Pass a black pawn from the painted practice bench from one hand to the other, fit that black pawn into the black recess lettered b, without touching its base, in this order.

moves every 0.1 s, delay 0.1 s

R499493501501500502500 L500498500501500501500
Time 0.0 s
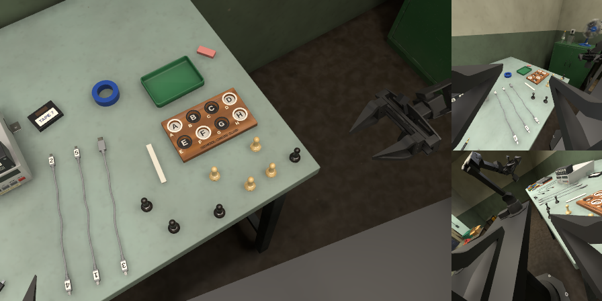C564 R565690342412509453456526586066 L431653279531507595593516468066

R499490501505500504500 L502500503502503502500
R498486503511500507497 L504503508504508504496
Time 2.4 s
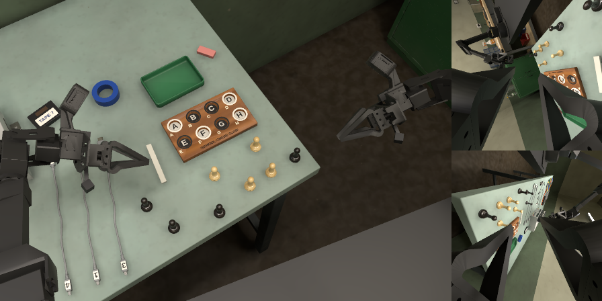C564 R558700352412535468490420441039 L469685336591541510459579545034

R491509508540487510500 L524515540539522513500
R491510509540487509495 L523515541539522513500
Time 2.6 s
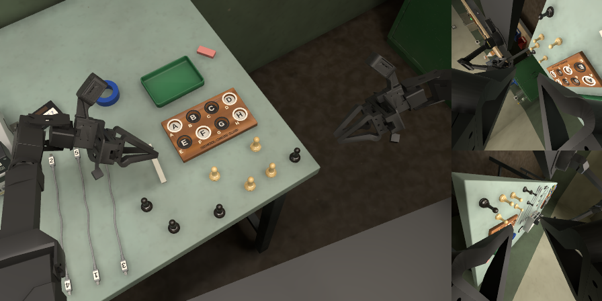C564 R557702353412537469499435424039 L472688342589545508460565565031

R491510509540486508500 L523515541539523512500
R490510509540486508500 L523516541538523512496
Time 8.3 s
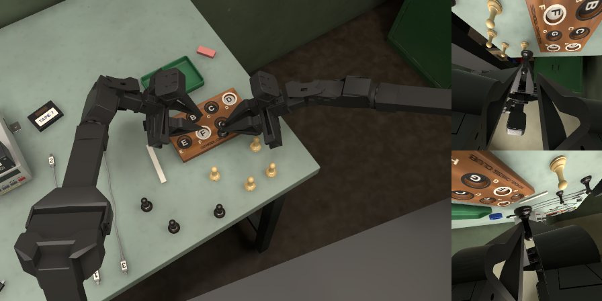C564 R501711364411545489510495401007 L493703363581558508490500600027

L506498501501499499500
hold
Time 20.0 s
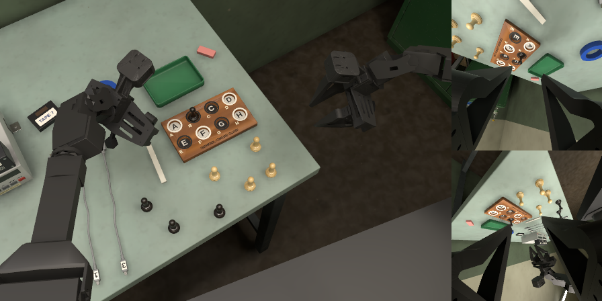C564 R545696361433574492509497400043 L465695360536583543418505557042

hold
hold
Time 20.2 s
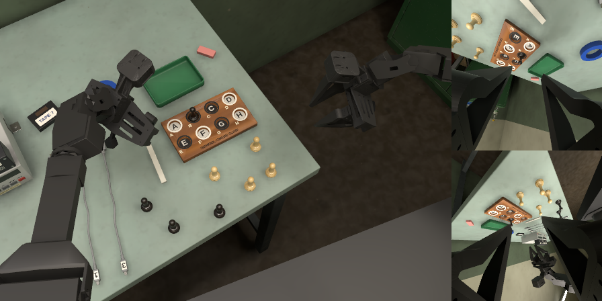C564 R545696361433574492509497400043 L465695360535583543418505557042

done
